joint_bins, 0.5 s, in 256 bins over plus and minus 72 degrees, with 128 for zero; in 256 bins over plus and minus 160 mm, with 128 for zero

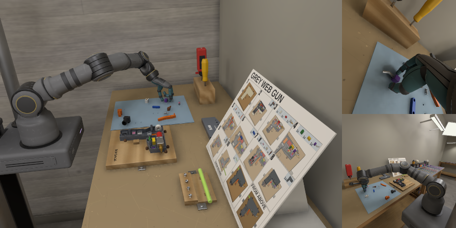R joints -3 69 67 72 80 -82 -79, 550 283 13, 0 0 -100, 90 -44 0, 14, tips 12 21 104, 13 58 105, 5 37 62. Torso joints 526. Base. Camera 477 -1007 535, 6 91 -42, 99 -10 -6

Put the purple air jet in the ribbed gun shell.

128 128 128 128 128 128 128 15 128 133 128 128 122 128 128 128 128 128 128 128 128
